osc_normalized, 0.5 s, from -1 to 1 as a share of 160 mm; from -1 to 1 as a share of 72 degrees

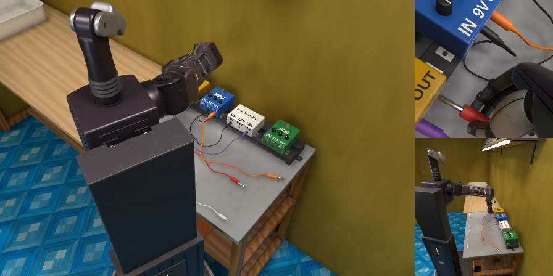R 466 -384 66, 46 -1 -89, -86 -25 -44, 10, tips 12 27 105, 20 48 105, 5 50 105, -9 36 47, -18 35 43. Base. Camera -618 124 1136, 59 -34 -73, -50 -87 0

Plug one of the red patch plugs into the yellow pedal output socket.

[0.014, -0.039, -0.001, 0.000, 0.000, 0.000, 1.00, 0.002, 0.026, -0.014, -0.004, -0.013, -0.007, 0.001, -0.010, -0.004, 0.000, 0.000, 0.000, 0.000, 0.000, 0.000, 0.000, 0.000, 0.000]
